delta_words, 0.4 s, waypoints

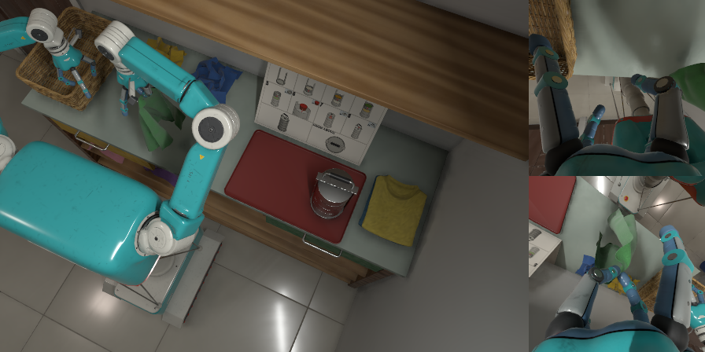R -334 938 585, 0 100 0, -80 0 60, 0, tips 0 -2 123, 75 0 122, 0 10 122, -76 0 122. L -588 1082 733, 11 99 -11, 89 -5 46, 56, tips 0 34 123, 94 0 110, 0 -35 123, -94 0 110. Base. Camera 1330, 0 94 34, 100 0 0

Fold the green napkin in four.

R right 9 down 6 away 4 cw 11 open 1t500526478i501500500m500464469r500500500 L right 20 down 9 near 16 tipnear 6 ccw 6 tipright 6t500500500i503500497m500500500r497500497
